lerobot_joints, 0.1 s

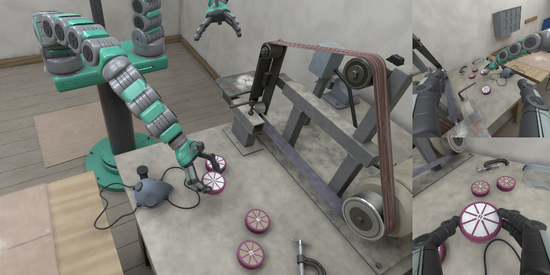R joints 9 22 -15 10 44 8 51, 966 40 901, 69 38 -61, 49 -87 0, 67, tips 0 -46 145, 12 36 146, -12 41 147. L joints 25 0 27 32 39 8 -33, 604 258 1185, 82 -51 -27, -57 -78 -28, 126, tips 0 75 145, 12 -74 147, -12 -74 147. Camera 1387 -300 1610, -58 42 -70, 51 85 8
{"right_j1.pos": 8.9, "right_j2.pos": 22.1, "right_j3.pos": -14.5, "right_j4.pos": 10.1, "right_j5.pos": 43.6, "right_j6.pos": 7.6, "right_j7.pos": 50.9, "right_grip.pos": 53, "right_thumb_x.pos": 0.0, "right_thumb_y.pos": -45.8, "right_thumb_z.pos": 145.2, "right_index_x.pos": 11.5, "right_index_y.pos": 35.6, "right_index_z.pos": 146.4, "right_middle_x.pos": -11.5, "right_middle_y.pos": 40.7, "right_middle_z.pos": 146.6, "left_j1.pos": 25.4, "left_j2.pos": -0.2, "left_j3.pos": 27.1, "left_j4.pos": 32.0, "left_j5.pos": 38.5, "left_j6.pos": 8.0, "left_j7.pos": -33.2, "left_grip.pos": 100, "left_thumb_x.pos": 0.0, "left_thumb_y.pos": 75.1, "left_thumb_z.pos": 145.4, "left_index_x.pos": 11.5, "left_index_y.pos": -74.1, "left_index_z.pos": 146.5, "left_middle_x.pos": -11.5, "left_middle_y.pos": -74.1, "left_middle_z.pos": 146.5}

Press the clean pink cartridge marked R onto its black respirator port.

{"right_j1.pos": 12.6, "right_j2.pos": 22.1, "right_j3.pos": -16.3, "right_j4.pos": 9.9, "right_j5.pos": 46.9, "right_j6.pos": 8.0, "right_j7.pos": 48.4, "right_grip.pos": 41, "right_thumb_x.pos": 0.0, "right_thumb_y.pos": -22.6, "right_thumb_z.pos": 142.1, "right_index_x.pos": 11.5, "right_index_y.pos": 20.7, "right_index_z.pos": 144.0, "right_middle_x.pos": -11.5, "right_middle_y.pos": 17.7, "right_middle_z.pos": 142.5, "left_j1.pos": 25.4, "left_j2.pos": -0.2, "left_j3.pos": 27.1, "left_j4.pos": 32.0, "left_j5.pos": 38.5, "left_j6.pos": 8.0, "left_j7.pos": -33.2, "left_grip.pos": 100, "left_thumb_x.pos": 0.0, "left_thumb_y.pos": 75.1, "left_thumb_z.pos": 145.4, "left_index_x.pos": 11.5, "left_index_y.pos": -74.1, "left_index_z.pos": 146.5, "left_middle_x.pos": -11.5, "left_middle_y.pos": -74.1, "left_middle_z.pos": 146.5}
